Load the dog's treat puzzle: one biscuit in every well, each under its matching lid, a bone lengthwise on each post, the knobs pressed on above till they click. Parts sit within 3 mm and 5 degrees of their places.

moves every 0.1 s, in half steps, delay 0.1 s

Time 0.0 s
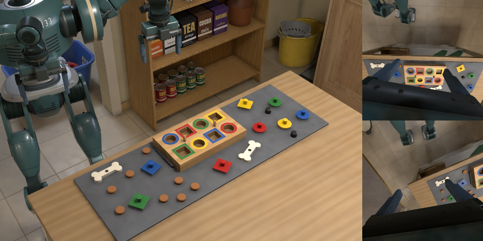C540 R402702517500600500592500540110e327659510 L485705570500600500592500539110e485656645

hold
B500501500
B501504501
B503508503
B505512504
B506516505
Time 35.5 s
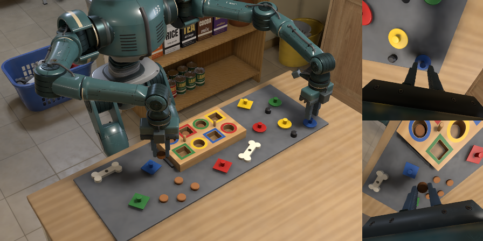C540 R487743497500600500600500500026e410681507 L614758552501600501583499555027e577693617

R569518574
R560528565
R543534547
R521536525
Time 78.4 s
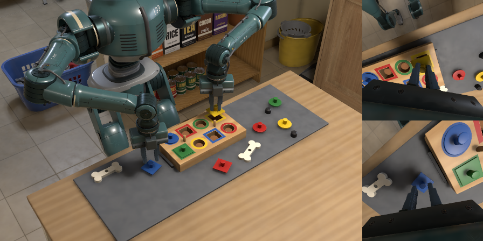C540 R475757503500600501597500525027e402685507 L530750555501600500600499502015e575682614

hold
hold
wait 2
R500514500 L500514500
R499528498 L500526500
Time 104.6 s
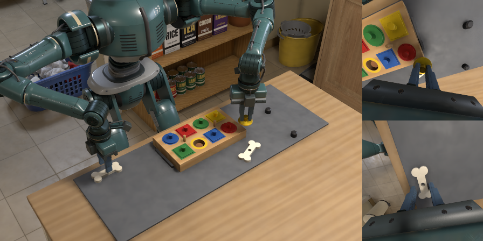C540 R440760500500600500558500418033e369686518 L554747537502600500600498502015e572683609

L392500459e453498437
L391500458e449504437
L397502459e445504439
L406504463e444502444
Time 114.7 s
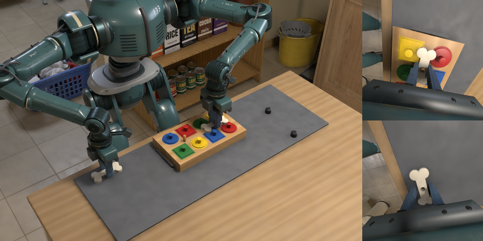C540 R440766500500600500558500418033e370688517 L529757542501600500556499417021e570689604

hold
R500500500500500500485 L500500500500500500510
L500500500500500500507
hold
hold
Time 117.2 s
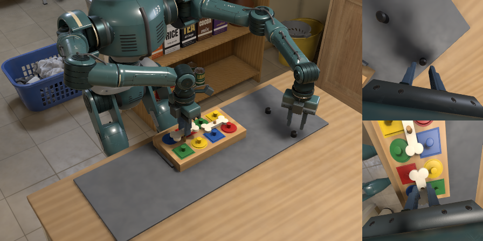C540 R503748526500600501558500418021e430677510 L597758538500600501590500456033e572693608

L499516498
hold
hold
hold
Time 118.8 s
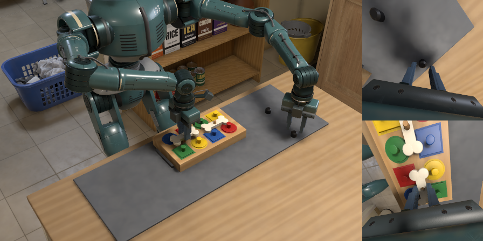C540 R502753526500600500557500418021e431679510 L597761538501600501590500456033e572694608

R500516500 L500526500
R500518500 L500530500
R500516500 L500524500
R500510500 L500512500
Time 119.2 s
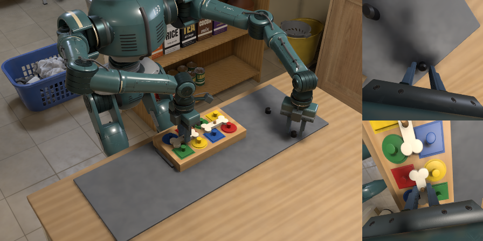C540 R502756526500600500557500418021e431681510 L597765538501600501590500456033e572697607

hold
L500500500
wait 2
R500500500500500500510 L500500500500500500485
R500500500500500500507
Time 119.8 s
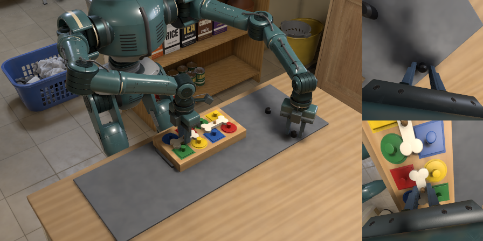C540 R502756526500600500557500418021e431681510 L597766538501600501590500456033e572698607

hold
hold
R500496500 L500496500500498500490
R500474500 L497474502500498500490
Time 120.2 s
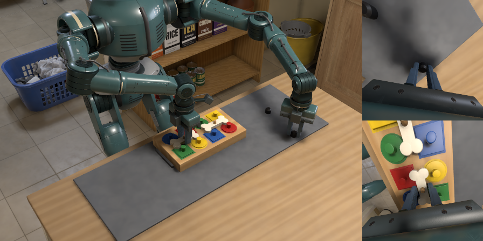C540 R502756526500600500557500418028e431681510 L597766538501600501590500456021e572698607

R497446499500500500517 L489448501500496500490
R482418489 L465426503500494500500
R462408478 L438420505500490500500e514448529
R438418464 L412430506500486500500
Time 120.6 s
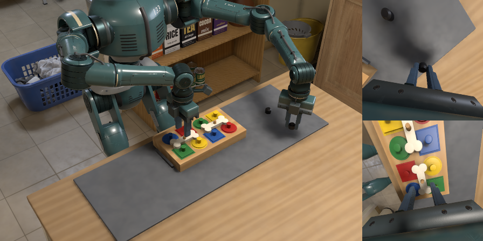C540 R500744524500600500557500418043e428677510 L593755538501600501591499459021e573693610

R421438453 L396450508500484500500
R409458443e401486498 L389470507501482502500
R405474441e401494503 L388482508501480502500
R402488440501498502500 L383492508501480502500
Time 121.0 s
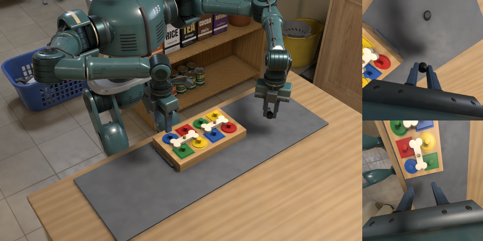C540 R484732514500600500557500418045e411671509 L572745539501600500596499471021e575685615

R400494439 L383496508500480500500
R399500438 L383500508501482502500e487490477
R401502438 L387500506501484502500e483490470
R409506443 L394502507501488502500e480488468
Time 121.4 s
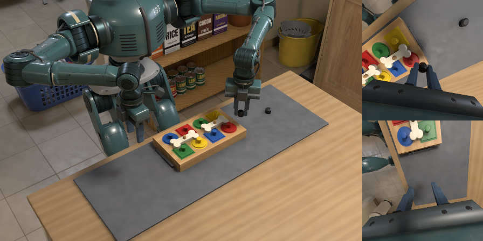C540 R463731501500600501558500419045e390674511 L547745541501600500599499484021e574683612

R417510450 L405504507500492500500e480494468
R442518466 L434510505500494500500e484498475
R469522481 L460514502e491504484
R489524492 L484518500
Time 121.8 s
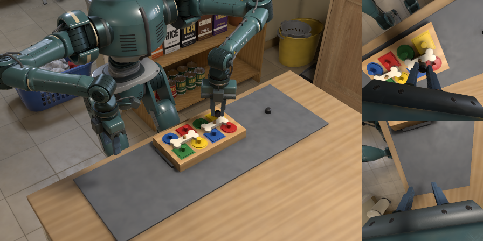C540 R448733492500600501558500419045e377679515 L530746542501600500599499490021e570681606

R498520497 L496516500
L500512500
hold
R501500502
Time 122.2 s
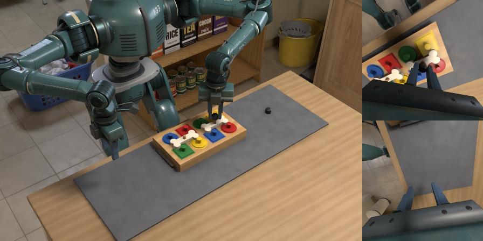C540 R447737492500600500558501419045e376680515 L529749542501600500599499490021e569683605

hold
hold
hold
L500510500
L501522502
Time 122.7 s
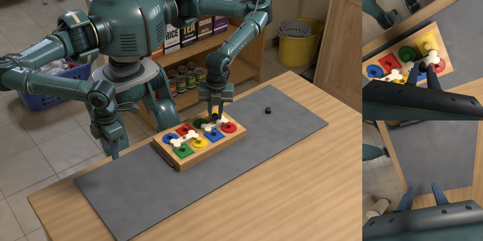C540 R448737492500600500558501418045e376680515 L529749542501600500599499490021e569683605

L501524502
L500518500
L500510500
hold
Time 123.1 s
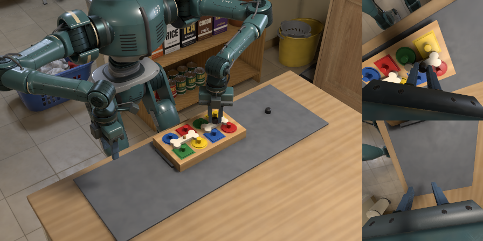C540 R448737492500600500558501418045e376680515 L529753542501600500599499489021e570685605

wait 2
L500506500
L500510500
L500514500
L500520500
hold
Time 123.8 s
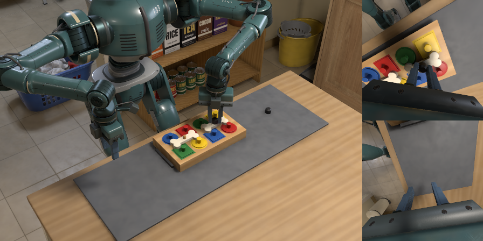C540 R447737492500600500558500418045e376680515 L529753542501600499599499490021e570685604

hold
hold
L500510500
L500502500
L500500500
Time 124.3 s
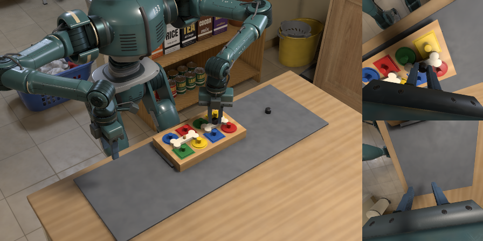C540 R447737492500600500558501418045e376680515 L529754542501600500599499490021e570686604

L500498500
hold
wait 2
L500498500500500500510
L500498500500500500507
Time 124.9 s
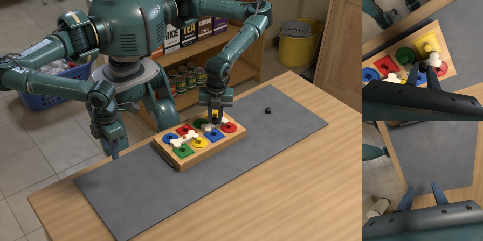C540 R448737492500600500558501418045e376680515 L529754542501600500599499489021e570686604

hold
hold
L501486502
L503460501
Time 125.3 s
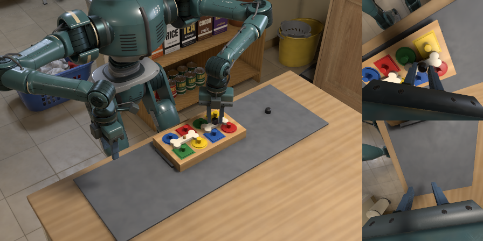C540 R448737492500600500558501418045e376680515 L529753542501600500599499489028e570686605

L514442508500498500505
L533440518e514466533
L557454532500498500500
L580476545500496500500
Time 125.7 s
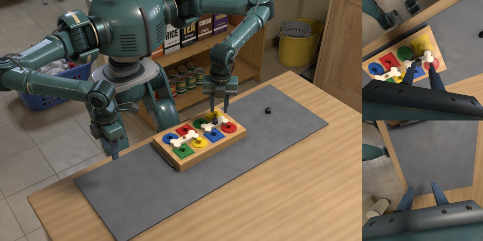C540 R447737492500600500558501419045e376680515 L533742545501600499600499490033e571681608

L596494552500496500500
L601502553500496500500
L601506553502496499500e526506579
L599510554502494499500e521506578
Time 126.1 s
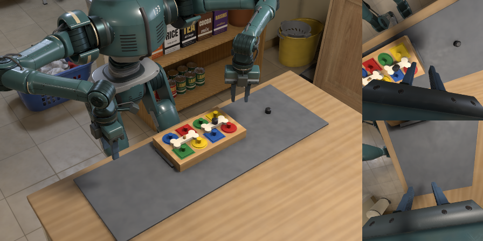C540 R448737492500600500558501418045e376680515 L553740555501600499600499493033e578681624

L598520553500494500500e516512574
L596534552
L584548544502496499500
L565564535
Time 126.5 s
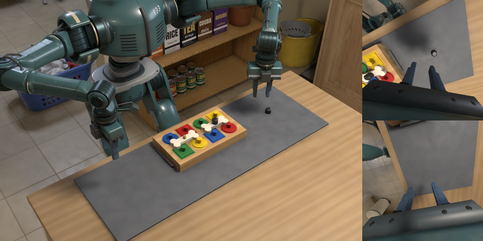C540 R448737492500600500558501418045e376680515 L573746567500600500600500497033e582684640

L541566520
L519554510
L505538502
L500526500
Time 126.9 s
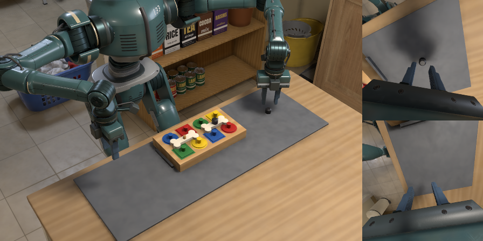C540 R448737492500600500558501418045e376680515 L581758571501600501600499498033e583689645

L498516501
hold
hold
hold
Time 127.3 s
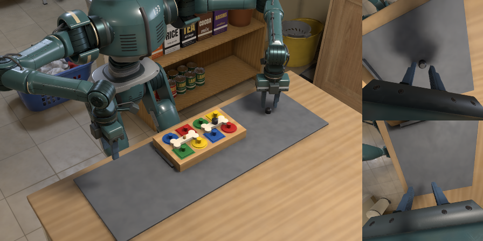C540 R448737492500600500558501418045e376680515 L581761571501600501600499498033e583691644

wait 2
L499514498
L499526498
L500530500
L500522500e500504496
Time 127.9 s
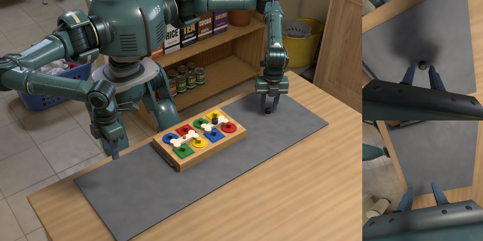C540 R448737492500600500558501418045e376680515 L580764570501600501600499498033e583692644

L500512500e500500500
Le500498500
hold
hold
hold
